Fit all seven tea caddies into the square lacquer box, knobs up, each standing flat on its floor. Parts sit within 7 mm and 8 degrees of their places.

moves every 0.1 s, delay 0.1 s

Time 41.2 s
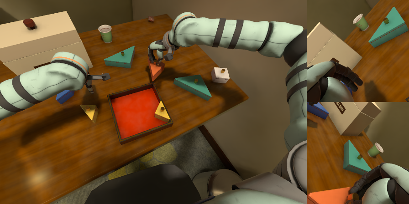C560 R514601357501600500421501562010t513528605i517550605m503549606e598543312 L450605328500600500547500412041t512488605i518434605m503435605e401569262 E484549

R494498480499481500500 L452502511501493501500
R494498480499481500500 L457503510501493501500
R495498481500481500500 L463504509500494500500
R495498481500481500500 L473504506500496500500
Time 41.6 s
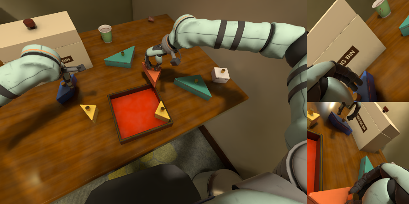C560 R512601349501600500407501537010t513528605i517550605m503549606e599543312 L429607333500600500556500417041t512488605i518434605m503435605e394567255 E484549

R495499480499481500500 L483502503
R494500480499481500500 L491500501501499501500
R494501480500481500500 L498499500
R495502480500481500500
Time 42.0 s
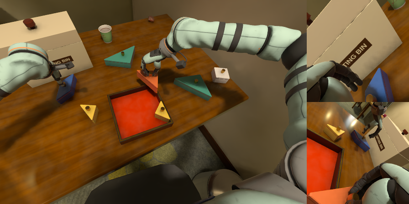C560 R509601341501600500400501508010t513528605i517550605m503549606e599546312 L420608335500600500559500419041t512488605i518434605m503435605e392567253 E484549

R495501481500481500500
R495501483500483500500
R496501485499486499500
R497500488499490499500
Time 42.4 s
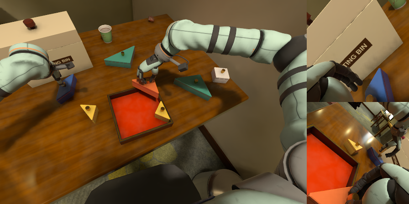C560 R507602333501600501402501480010t513528605i517550605m503549606e596549313 L420609335500600500559500419041t512488605i518434605m503435605e393567253 E484549

R498500492500493500500
R499499496
R500498498500499500500
hold
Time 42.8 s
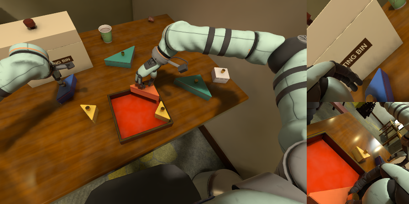C560 R506603329502600500405502469010t513528605i517550605m503549606e595550314 L420609335500600500559500419041t512488605i518434605m503435605e393567253 E484549

hold
hold
hold
R501499499
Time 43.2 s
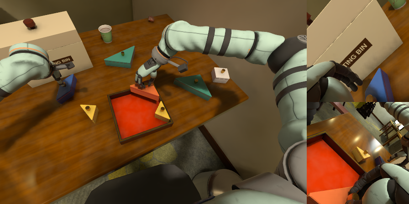C560 R506603329502600500405502469010t513528605i517550605m503549606e594550314 L420609335500600500559500419041t512488605i518434605m503435605e393567253 E484549

R501499500 L501498499
hold
hold
hold
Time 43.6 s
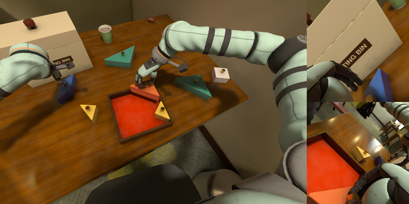C560 R506603330502600500405502469010t513528605i517550605m503549606e594550314 L421609335500600500559500419041t512488605i518434605m503435605e393567253 E484549

R501498497501502501500t502508498i500496499m500496498
R501498496502503502500
R501499497502502502500
R501501498
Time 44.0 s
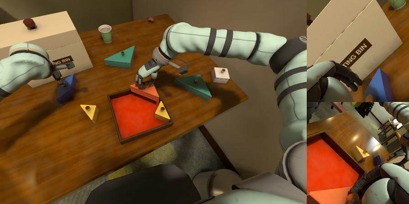C560 R506603329500600501404501471009t513528605i518550605m503549605e596550313 L421609335500600500559500419041t512488605i518434605m503435605e393567253 E484549

R500505499
R500509500
R505512505
R508514509t499507498i500494499
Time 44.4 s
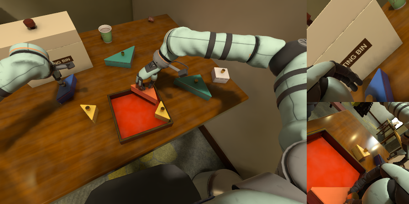C560 R506606329499600502404500472009t514528605i518551605m503549605e596552313 L421609335500600500559500419041t512488605i518434605m503435605e393567253 E484549

R506511506
R503507502
hold
hold
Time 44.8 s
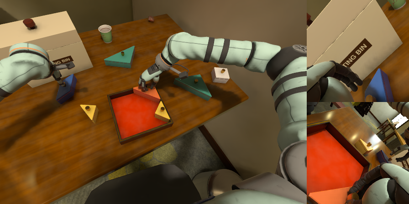C560 R509612332499600502404500472009t513528605i518550606m503549605e597555312 L421608335500600500559500419041t512488605i518434605m503435605e393567253 E484549

R500498499
hold
R500499499t500506498i499496498m501498499
R500498499t500502500i500499500m500499500
Rt500499500i500501500m500501500
R500496499t500499500i500501500m500501500
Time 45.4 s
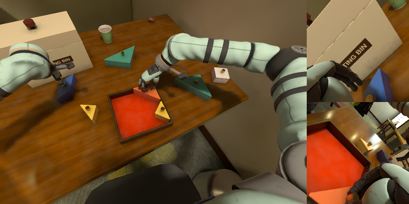C560 R508612332499600502404500472010t513527605i518551606m503549605e597556312 L421609335500600500559500419041t512488605i518434605m503435605e393567253 E484549

R500495499t500498500i500502500m500502500
R501491498t500498500i500503500m500503500e499493502
R502487499t500495500i500507500m500506500
R508482502500503500500t500490500i500511500m500511500
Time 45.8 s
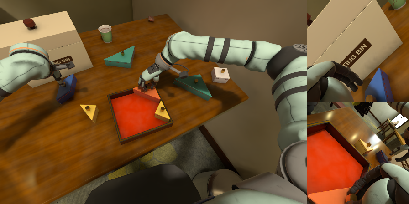C560 R509610332499600502404500472014t513525605i518552606m503551605e597554312 L421608335500600500559500419041t512488605i518434605m503435605e393567253 E484549

R517480505499507500500t500488500i500512500m500513500
R529482509499511500500
R538487512500515500500t500495499i500504499
R544495514500517500500
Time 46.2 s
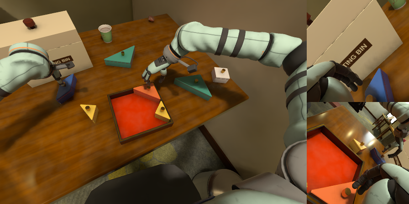C560 R516603335500600501402500482037t513515605i518564606m503564606e604548309 L421608335500600500559500419041t512488605i518434605m503435605e393567253 E484549

R547500516500519500500
R548502516499519500500
R548503516499519500500
R548503516500519500500
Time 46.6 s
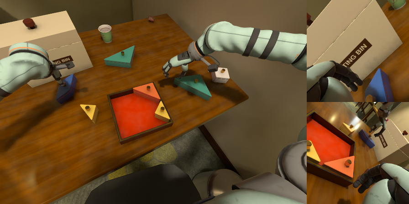C560 R536603342499600501400499510040t513513604i518565605m503566605e617543299 L421608335500600500559500419041t512488605i518434605m503435605e392567253 E484549

R548503516500519500500
R547504516500519500500e512489484
R547503516500519499500e509489486
R548503516500519499500e508491487
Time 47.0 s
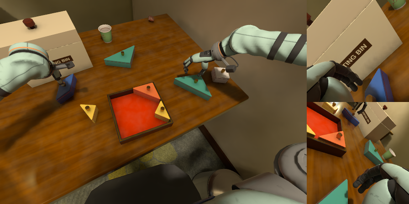C560 R557605349499600500407499538040t513513604i518565605m503566605e625538290 L421608335500600500559500419041t512488605i518434605m503435605e392567253 E484549

R548503515500519500500
R548503515500519500500
R546502516500519499500
R542501515500517499500
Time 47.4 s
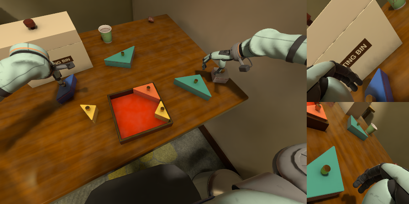C560 R578607357499600500422499563040t513513604i518565605m503566605e628534284 L420609335500600500559500419041t512488605i518434605m503435605e392568253 E484549

R536500512500514499500
R526500508501511499500
R517500505501507500500
R508498502500503500500
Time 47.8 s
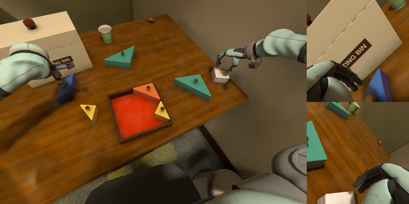C560 R594608363500600500438500579040t513513604i518565605m503566605e629534282 L420608335500600500559500419041t512488605i518434605m503435605e392567253 E484549

hold
hold
hold
hold
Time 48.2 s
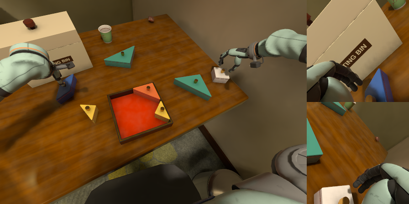C560 R596608364500600500440500580040t513513604i518565605m503566605e629534282 L420608335500600500559500419041t512488605i518434605m503435605e392567253 E484549

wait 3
R499505499t500505500i499495500m500495499
R499512499m500495499
R499513499m500495500
R499509498t500504500i500496500m500496500
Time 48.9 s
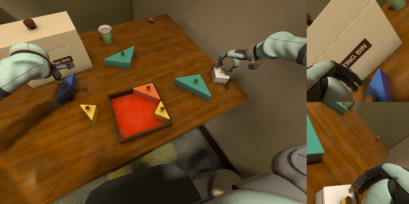C560 R596611364499600500440500580034t513516604i518562605m503562605e629536283 L420608335500600500559500419041t512488605i518434605m503435605e392568253 E484549

R499503498t500503500i500496500m500496500
Rt500503500i500496500m500495500
R500498499501500499500t500503500i500496500m500496500
Rt500503500i500496500m500496500
